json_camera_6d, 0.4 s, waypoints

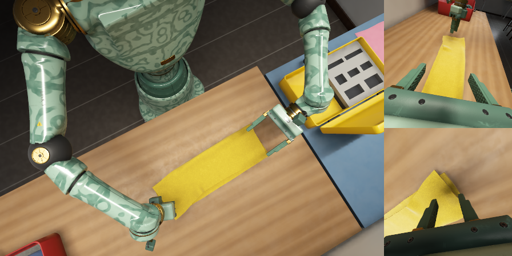R -96 276 771, 13 16 98, -98 17 11, 44. L 225 41 724, -70 62 35, -58 -78 23, 91. Base. Camera 874, -1 -20 -98
{"right": {"position": [-0.096, 0.276, 0.771], "rotation": [0.153, 0.972, -0.177, -0.979, 0.174, 0.107], "gripper": 0.044}, "left": {"position": [0.225, 0.041, 0.724], "rotation": [-0.417, 0.049, -0.908, -0.584, -0.779, 0.226], "gripper": 0.091}, "base": [0.000, 0.000, 0.000]}

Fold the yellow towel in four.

{"right": {"position": [-0.100, 0.268, 0.785], "rotation": [0.388, 0.906, -0.168, -0.915, 0.401, 0.047], "gripper": 0.048}, "left": {"position": [0.185, 0.040, 0.707], "rotation": [-0.264, -0.029, -0.964, -0.584, -0.791, 0.184], "gripper": 0.104}, "base": [0.000, 0.000, 0.000]}
